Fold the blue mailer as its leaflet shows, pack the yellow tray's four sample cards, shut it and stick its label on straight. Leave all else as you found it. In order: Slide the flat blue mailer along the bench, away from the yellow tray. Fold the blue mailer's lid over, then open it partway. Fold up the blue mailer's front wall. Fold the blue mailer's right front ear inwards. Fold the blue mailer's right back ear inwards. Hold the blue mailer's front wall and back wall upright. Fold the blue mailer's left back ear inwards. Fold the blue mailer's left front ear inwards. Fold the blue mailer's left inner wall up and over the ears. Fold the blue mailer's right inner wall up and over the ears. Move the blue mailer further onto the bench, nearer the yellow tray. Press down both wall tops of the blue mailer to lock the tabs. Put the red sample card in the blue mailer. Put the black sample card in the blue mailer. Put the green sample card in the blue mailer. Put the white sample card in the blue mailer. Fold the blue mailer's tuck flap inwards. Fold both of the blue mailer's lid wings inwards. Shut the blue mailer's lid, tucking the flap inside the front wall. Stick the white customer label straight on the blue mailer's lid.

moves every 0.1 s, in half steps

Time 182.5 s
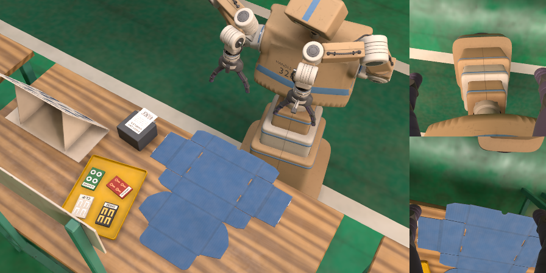C554 R519810541500600500593500464126t500426646i500574647e507744595 L581824512500600500407500536126t500575646i500426647e637752528

R504498502 L504498502
Rt500498499i500503499
Rt500490494i500510495
Rt500481488i500520489
Rt500477483i500524484
Rt500482485i500519486
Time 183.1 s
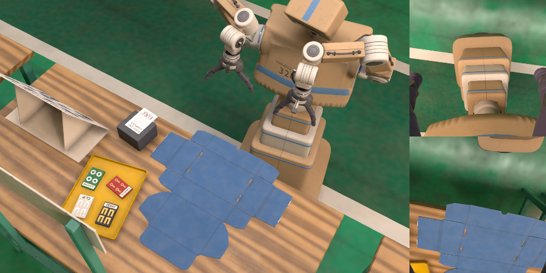C554 R519810541500600500593500464126t500404632i500595635e507744595 L581824512500600500407500536126t500575646i500426647e637752528

Rt500491491i500511491
Rt500497497
hold
hold
R501492502 L501494502
R501482502e494494489 L501484502e497488502
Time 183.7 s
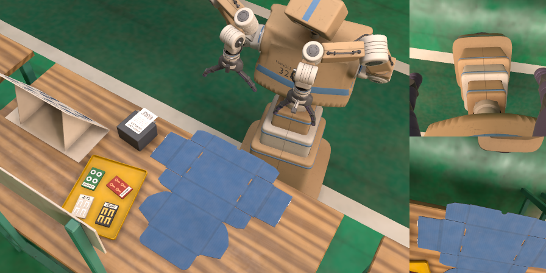C554 R519809541500600500593500464126t500398626i500601629e507744595 L581823512500600500407500536126t500575646i500426647e636752528

R504470502e491480489 L504470502e500472503
R504460502e498464494 L504458502e501460504
R504450502e508456497 L504450502e499456508
R504444502e512454496 L503444500e497454512
R503446500e510456497 L503448500e496456511
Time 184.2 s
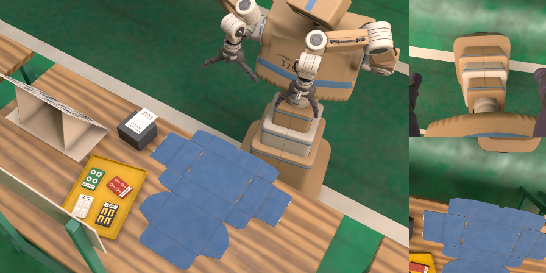C554 R519797541500600500593500464126t500398626i500601629e507734595 L581811512500600500407500536126t500575646i500426647e637741530

R503454500e505458496 L503456500e496460505
R501456502e503458498 L502458503e498460501
R502456503e500458497 L502456503e498458501
R504454502e503458498 L504454502e498458504
R504456502e505460496 L504456502e498460504
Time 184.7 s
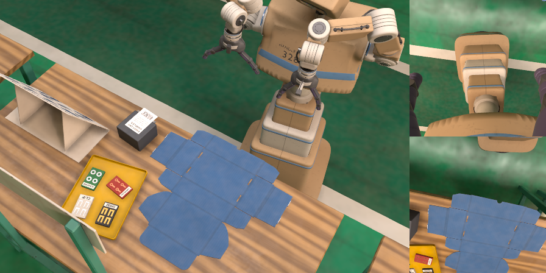C554 R519785541500600500593500464126t500398626i500601629e508722595 L581799512500600500407500536126t500575646i500426647e637729532

R503458500e502462496 L503458500e500460503
R503458500e501462494 L503458500e498460501
R503456500e502460496 L503458500e498460501
R504456502e502460496 L504458502e498460501
R504462502e499462496 L504462502e499462498
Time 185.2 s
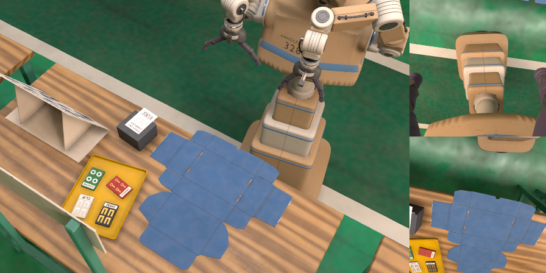C554 R519774541500600500593500464126t500398626i500601629e509711595 L581788512500600500407500536126t500575646i500426647e637717533

R504470502e492466496 L503468500e499464496
R503480500e492478496 L503480500e499476496
hold
hold
hold
